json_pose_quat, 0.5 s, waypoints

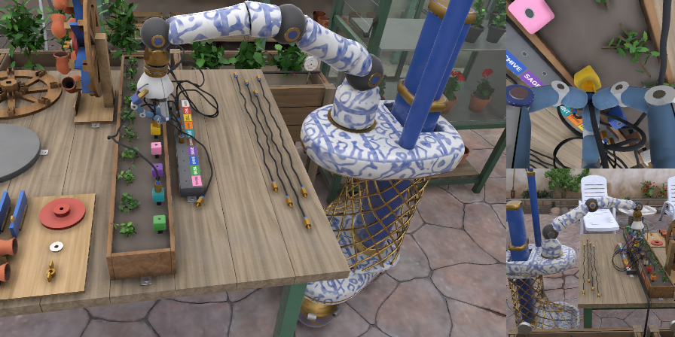R 687 60 135, 6 -9 -99, 44 -89 11, 6, tips 0 -12 130, 9 6 130, -9 5 130. Base. Camera 698 1093 805, -22 -75 -63, -97 21 9
{"arm": {"position": [0.687, 0.060, 0.135], "rotation": [0.052, 0.973, 0.226, 0.020], "gripper": 0.006, "thumb": [0.000, -0.012, 0.130], "index": [0.009, 0.006, 0.130], "middle": [-0.009, 0.005, 0.130]}, "base": [0.000, 0.000, 0.000]}

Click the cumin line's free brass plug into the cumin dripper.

{"arm": {"position": [0.675, 0.085, 0.164], "rotation": [0.052, 0.972, 0.226, 0.021], "gripper": 0.027, "thumb": [0.000, -0.022, 0.133], "index": [0.019, 0.011, 0.133], "middle": [-0.018, 0.011, 0.133]}}
